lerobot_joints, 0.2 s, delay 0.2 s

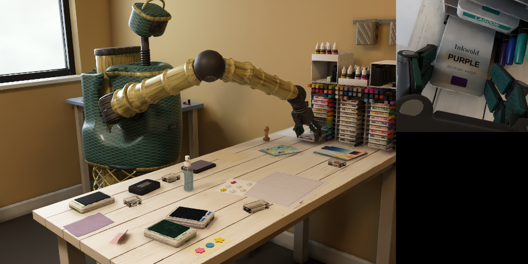R joints 113 -1 65 86 -58 -38 -9, 708 366 34, 7 51 -86, 99 -14 0, 83. Torso joints 413. Base. Camera 1506 -1471 542, -60 76 -24, 79 61 -3
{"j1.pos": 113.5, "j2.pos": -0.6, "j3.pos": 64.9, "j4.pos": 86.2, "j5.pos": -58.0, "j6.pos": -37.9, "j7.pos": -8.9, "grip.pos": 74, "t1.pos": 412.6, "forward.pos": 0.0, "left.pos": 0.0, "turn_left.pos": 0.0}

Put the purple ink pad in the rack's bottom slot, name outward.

{"j1.pos": 113.4, "j2.pos": -1.1, "j3.pos": 64.9, "j4.pos": 85.7, "j5.pos": -57.9, "j6.pos": -38.0, "j7.pos": -8.9, "grip.pos": 64, "t1.pos": 412.5, "forward.pos": 0.0, "left.pos": 0.0, "turn_left.pos": 0.0}
